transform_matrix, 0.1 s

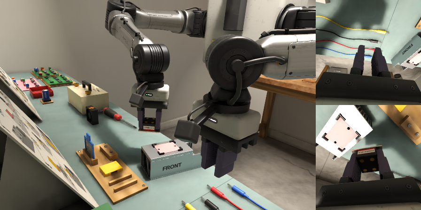R 494 48 115, 0 1 -100, 73 -68 0, 34. L 541 312 149, 0 0 -100, -1 -100 0, 18. Camera 826 508 368, -58 -74 -34, -80 60 3
right matrix: 0.681 0.732 0.003 0.494 0.732 -0.681 0.008 0.048 0.008 -0.003 -1.000 0.115; gripper: 0.034
left matrix: 1.000 -0.010 -0.002 0.541 -0.010 -1.000 0.000 0.312 -0.002 0.000 -1.000 0.149; gripper: 0.018

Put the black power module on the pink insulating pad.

right matrix: 0.551 0.835 0.002 0.492 0.835 -0.551 0.008 0.070 0.008 -0.003 -1.000 0.121; gripper: 0.028
left matrix: 1.000 -0.010 -0.001 0.541 -0.010 -1.000 0.000 0.312 -0.001 0.000 -1.000 0.149
